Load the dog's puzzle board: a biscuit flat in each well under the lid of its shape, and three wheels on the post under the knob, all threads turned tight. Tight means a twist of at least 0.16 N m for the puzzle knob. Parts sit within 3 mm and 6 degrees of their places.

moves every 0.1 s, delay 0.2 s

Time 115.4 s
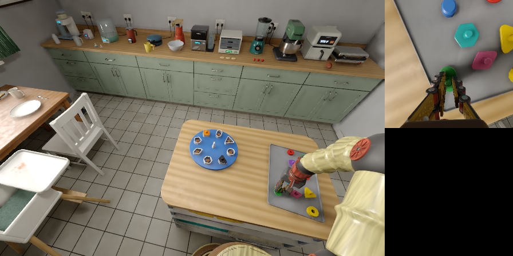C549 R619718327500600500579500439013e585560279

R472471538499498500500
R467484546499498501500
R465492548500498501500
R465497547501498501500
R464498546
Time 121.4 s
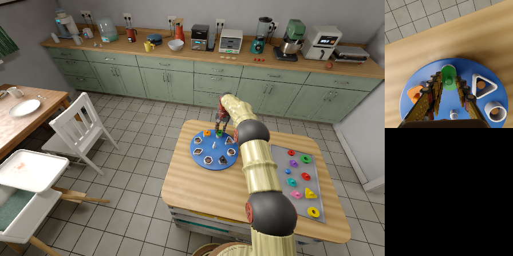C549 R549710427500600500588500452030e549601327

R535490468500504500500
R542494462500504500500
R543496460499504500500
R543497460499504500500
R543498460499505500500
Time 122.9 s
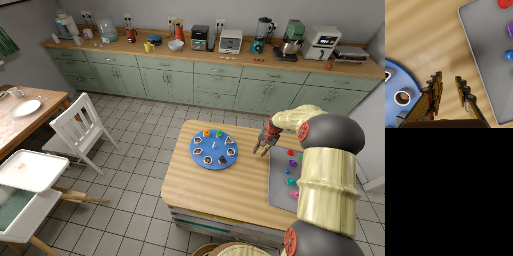C549 R604704377499600501576501435030e575568299

R543499461499504500500
R543499461500504500500
R543500461500504499500
R542502461500505499500
R539509463499504499500
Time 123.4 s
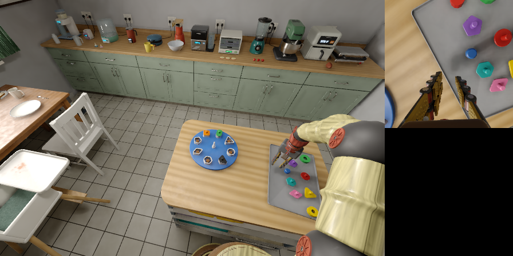C549 R625704357499600501571501429030e586564289

R534514468499504500500
R522517479
R511515489
R502509497
R499502499
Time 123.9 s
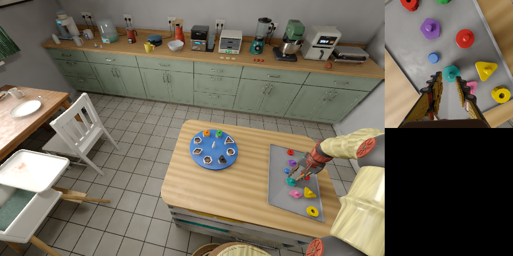C549 R643710341499600501566501425030e596566284

hold
R498498499500500499500
R499498499
hold
R498500500
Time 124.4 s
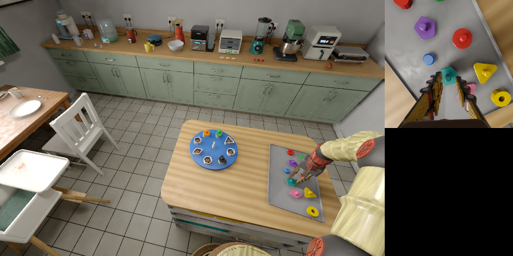C549 R644713340500600500566500425030e597567284

R497502500
R496507500
R498513500
R498515499500500500480
R500512500
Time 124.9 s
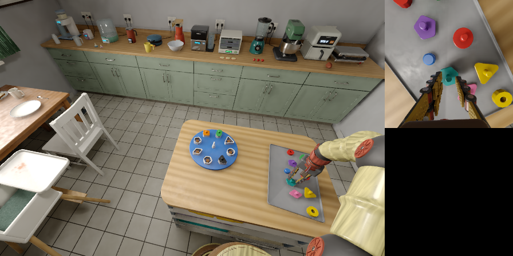C549 R643714340500600500566500425030e597568285

R500505500
R499501499
hold
hold
hold
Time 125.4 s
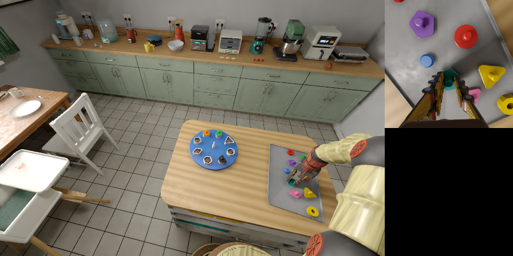C549 R643720340500600500566500425024e598571286

R499499499
R499499499500500500494
hold
hold
hold
hold
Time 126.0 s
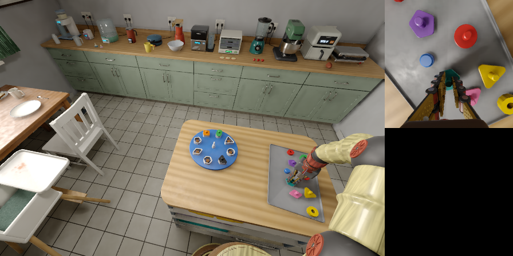C549 R643720340500600500566500425014e598571286

R497499500
hold
hold
hold
R499491499
R498482500
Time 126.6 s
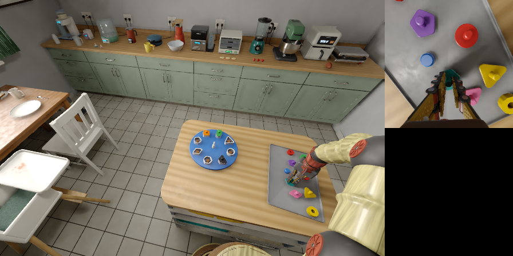C549 R643720341500600500566500425014e598571287

R492466502
R481457504500499500500
R466459508500497500500
R453470511500496500500
R445484514500496500500
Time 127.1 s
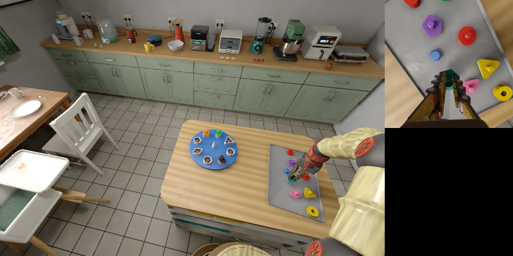C549 R638707342500600500567500425014e593564283

R442492516500495501500
R441498516499495501500
R442498515500495501500
R442498515500495501500
R442498514501495501500
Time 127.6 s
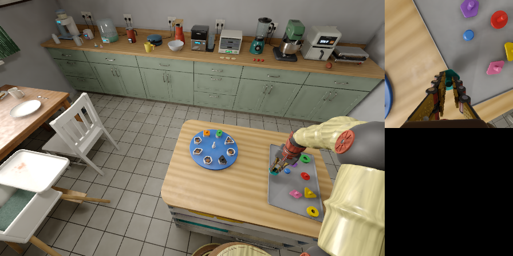C549 R611701350501600500572499431014e578557283

R442499515501495501500
R442499515500495501500
R442499515500495501500
R442499515500495501500
R443499514501495501500
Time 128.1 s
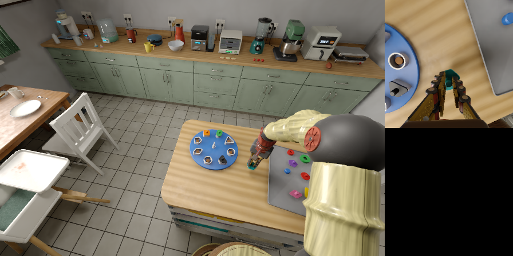C549 R582701358501600500578499437014e565556286

R443499514500495501500
R443498515500496502500
R443498515500496502500
R443499515501495501500
R443501514501495501500
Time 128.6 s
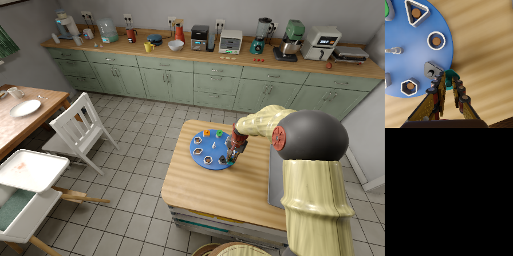C549 R554701366501600499583499444014e552557290

R445505514501495501500
R451510512500496501500
R467514509500497501500
R483514504
R495508500
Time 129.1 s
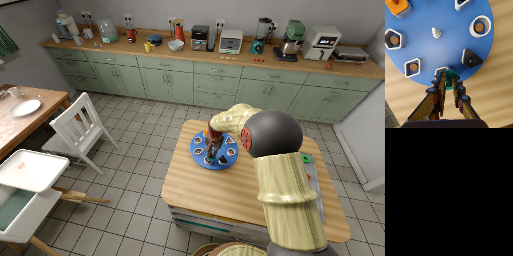C549 R527704373501600499587499451014e539562296

hold
hold
hold
hold
hold
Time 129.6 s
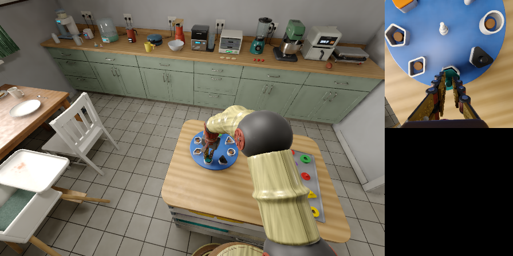C549 R524707374500600500587500451014e536565298

R501499499
R502498499
hold
hold
hold
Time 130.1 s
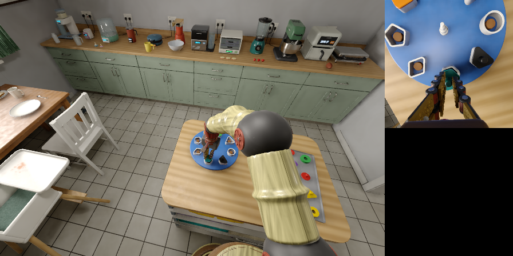C549 R525707374500600500587500451014e537565299

R502501499
R504504499
R504508498
R502509498
R500508498
R500506499501499500500
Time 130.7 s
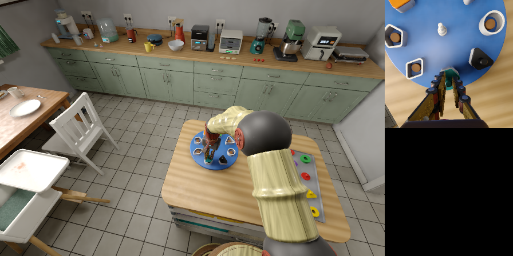C549 R526709374500600500587500451014e537566300

hold
hold
R501500498500500500516
hold
hold
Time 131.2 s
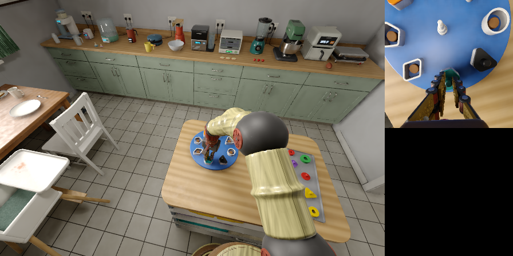C549 R526712374500600500588500452014e537567301

hold
hold
hold
hold
hold
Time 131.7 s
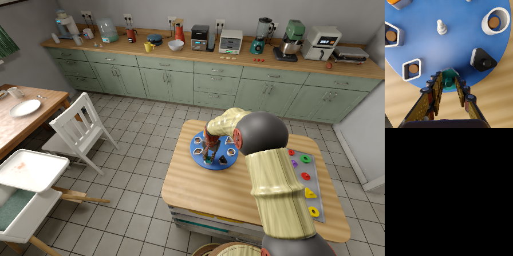C549 R526713374500600500588500452030e537567301

R501492499
R502484499
R508479499501501500500
R517480498
R534485497500502500500
R549490498499503500500
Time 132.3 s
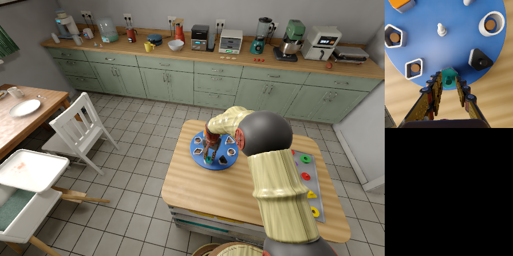C549 R526709374500600500588500452030e538565298

R558495498499503500500
R560497498500503500500
R560498497500503500500
R559498497500503499500
R559498498500503499500
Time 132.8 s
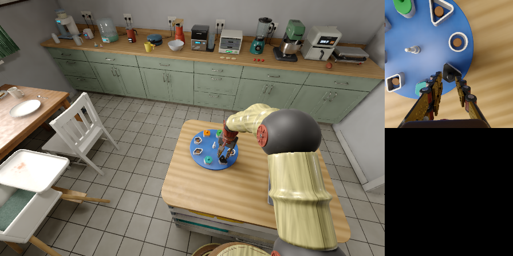C549 R549704373499600500585500448030e549562296

R559498498501503499500
R560498498500503499500
R560499497500503499500
R560499497500503499500
R560498498500503499500
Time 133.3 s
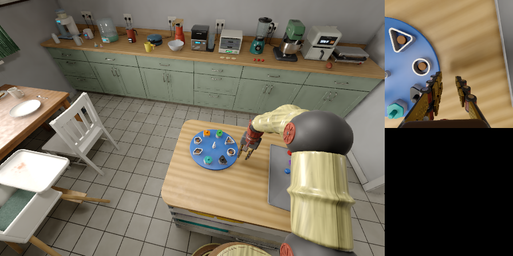C549 R579704373499600500582501443030e563563296

R560498498500503499500
R560498498500503499500
R559499497500503499500
R559498498501503499500
R559498497501503499500
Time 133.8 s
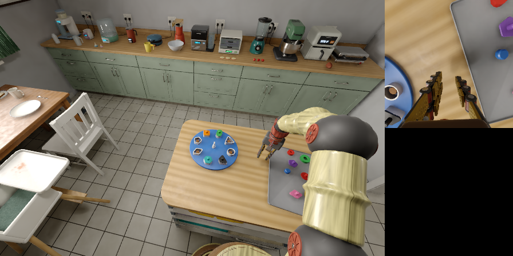C549 R609704372499600500579501439030e578567297

R560498497500503499500
R559499498500503499500
R558502498500503499500
R555509498500503499500
R549513498500503499500
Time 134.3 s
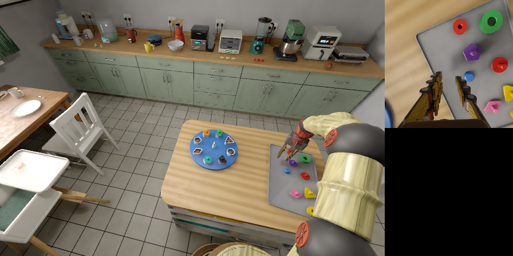C549 R639704371499600500576501435030e593574297

R532517498
R515515499
R502509499
hold
Re502500505
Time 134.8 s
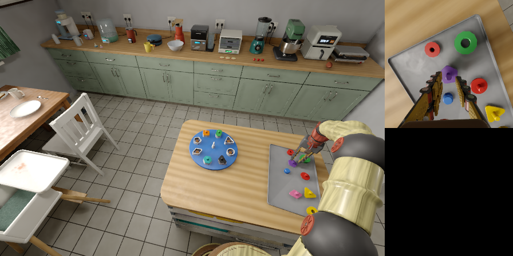C549 R658712370499600500573501432030e604586299

hold
hold
hold
hold
hold
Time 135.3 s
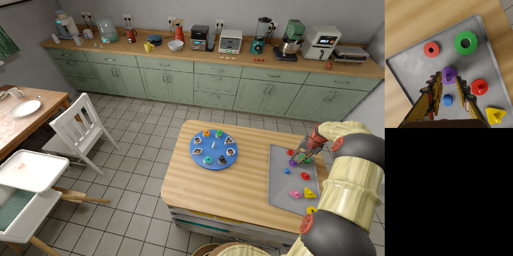C549 R659713370500600500573500432030e605585299

R497497499
hold
hold
R498498500
hold
hold
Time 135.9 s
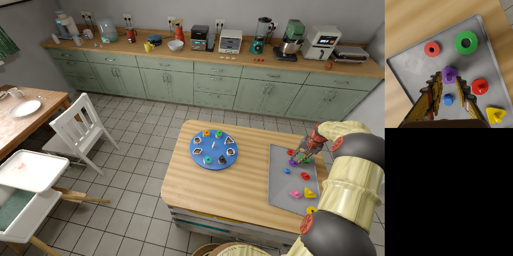C549 R658712370500600500573500432030e604585299

R499501499
R498505498
R498511498
R498515499501500500479
R499514499
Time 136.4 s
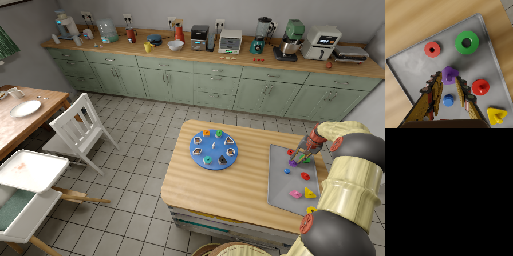C549 R658713370500600500573500432030e604586300

R499509499
R499502499
hold
R499498499
hold
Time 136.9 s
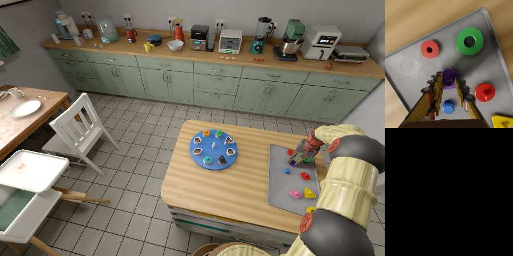C549 R658720370500600501573501432024e605589301

hold
hold
R498498499500500500494
hold
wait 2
R499491499
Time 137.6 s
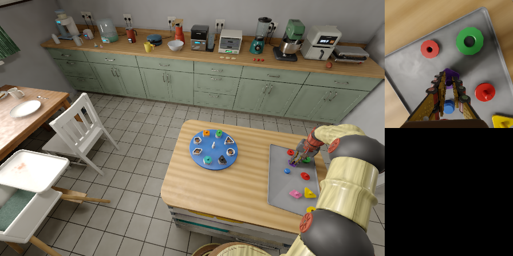C549 R658720370500600501573501432014e605589301

R499482499
R496467501
R490457501
R479452505
R466457507499499500500
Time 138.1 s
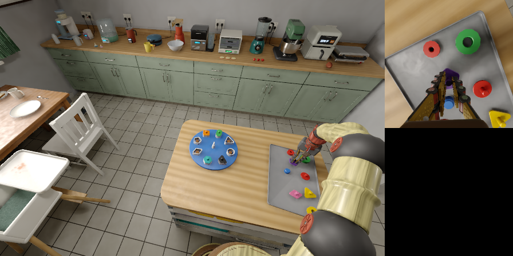C549 R657714370500600501573501432013e604585299

R455469512499498500500
R448481514499498500500
R445491515499498501500
R444496514500498501500
R445497514500498501500
